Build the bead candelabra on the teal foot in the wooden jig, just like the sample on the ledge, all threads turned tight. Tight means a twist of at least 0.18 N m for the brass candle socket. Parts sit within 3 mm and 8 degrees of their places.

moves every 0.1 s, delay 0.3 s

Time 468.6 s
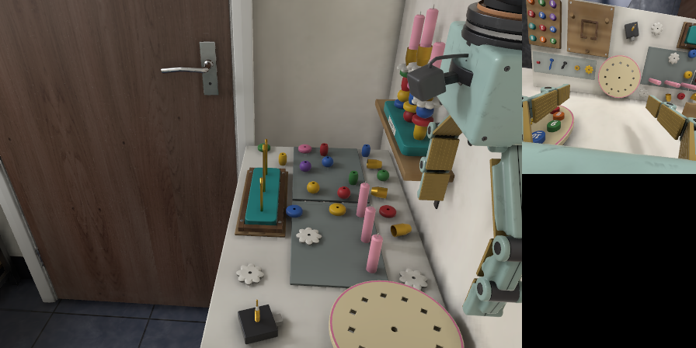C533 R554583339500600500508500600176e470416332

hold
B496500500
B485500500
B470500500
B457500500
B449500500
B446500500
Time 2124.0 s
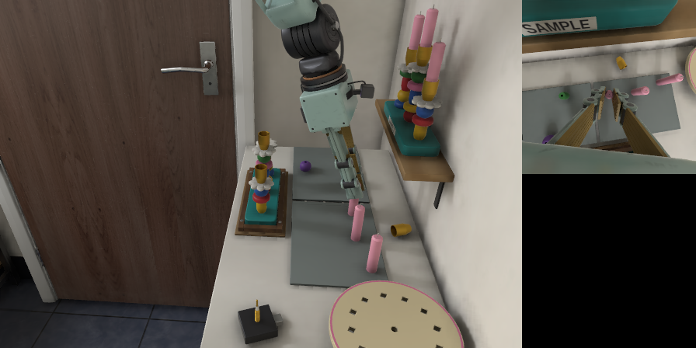C533 R550628436532594489467500406021e453464401

hold
hold
hold
hold
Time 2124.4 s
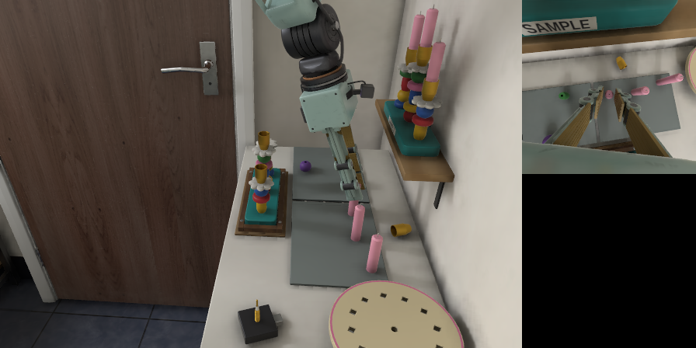C533 R550628436532594489467500406030e453464401

R500483500
R500468500500500500506
R499466500
R500480500
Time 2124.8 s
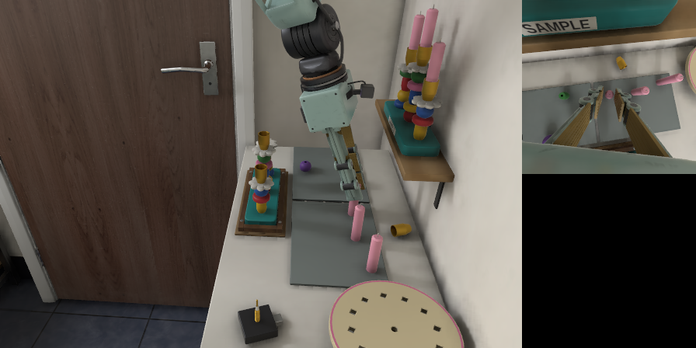C533 R550624436533594488467500406030e452462401

R500493500
hold
hold
hold
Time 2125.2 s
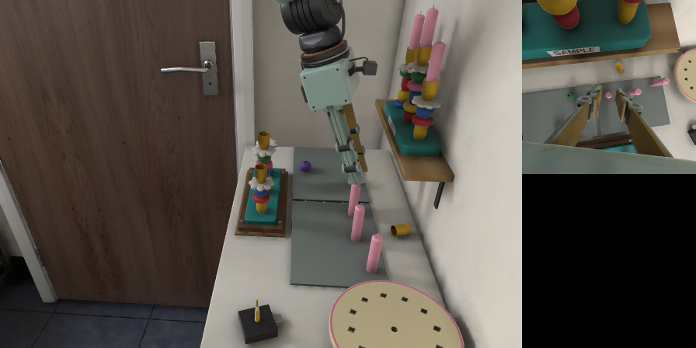C533 R549616436532594489467500406036e449456399

hold
hold
R500515500
R500530500
R501533500
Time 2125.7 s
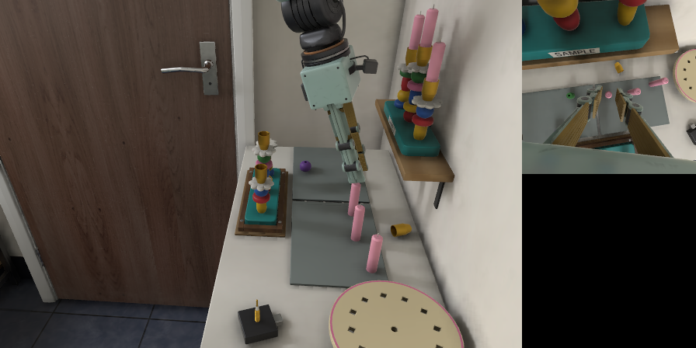C533 R549616436532594488467500406036e449457399

R500523499
R499510500
hold
hold
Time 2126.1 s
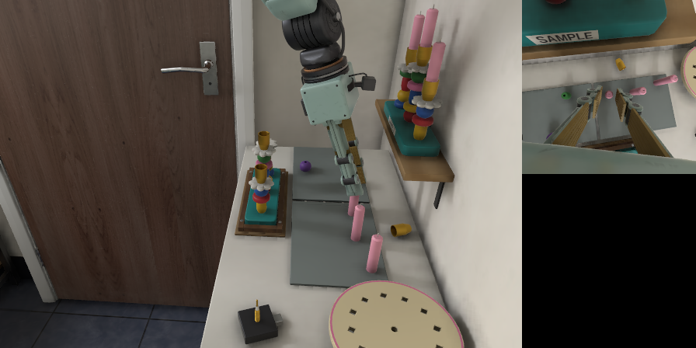C533 R550627436532594488466500406036e453464401

R500499500500500500478
hold
hold
hold
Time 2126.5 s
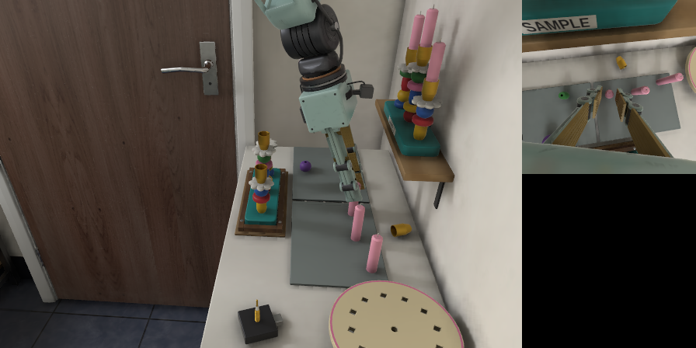C533 R549628436532594488467500406036e453464401

hold
hold
hold
R500500500500500500493
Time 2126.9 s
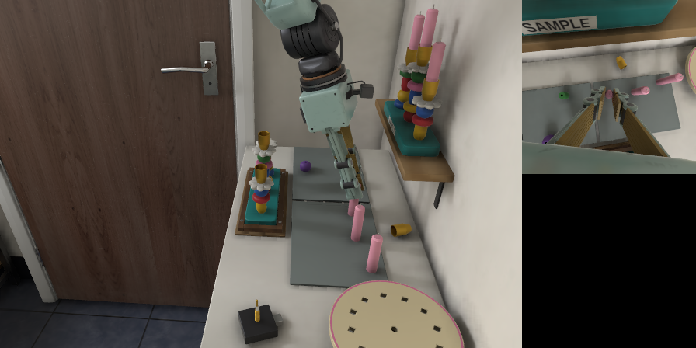C533 R549628436532594488467500406018e453464401

R500500500500500500504
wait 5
R500491500
R500484500
R499490500
R500504500
R501512500
R500510500
